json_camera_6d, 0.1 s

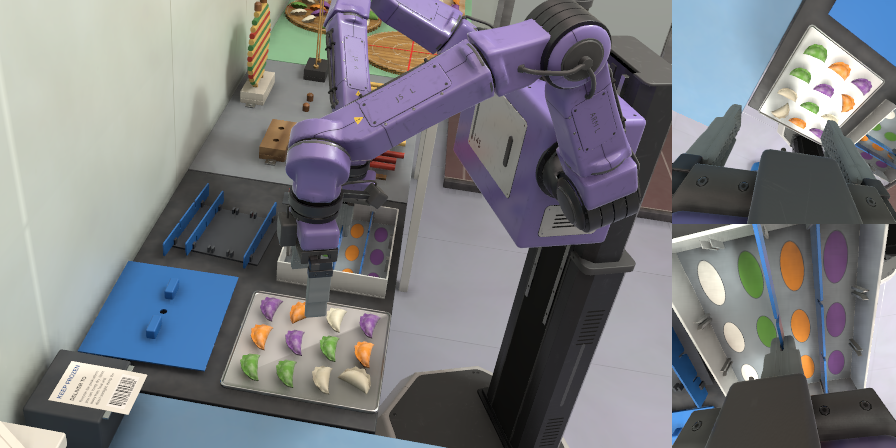R 13 6 1498, -9 82 57, 98 16 -7, 2. L -39 83 1093, -9 81 57, -22 -58 79, 94. Base. Camera 926, 9 -81 -57
{"right": {"position": [0.013, 0.006, 1.498], "rotation": [0.152, -0.555, 0.818, 0.984, 0.162, -0.073], "gripper": 0.002}, "left": {"position": [-0.039, 0.083, 1.093], "rotation": [-0.972, 0.057, -0.227, -0.218, -0.579, 0.786], "gripper": 0.094}, "base": [0.000, 0.000, 0.000]}

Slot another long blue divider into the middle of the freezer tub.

{"right": {"position": [0.012, 0.012, 1.502], "rotation": [0.152, -0.554, 0.818, 0.984, 0.162, -0.073], "gripper": 0.000}, "left": {"position": [-0.038, 0.082, 1.093], "rotation": [-0.972, 0.057, -0.227, -0.218, -0.579, 0.786], "gripper": 0.094}, "base": [0.000, 0.000, 0.000]}
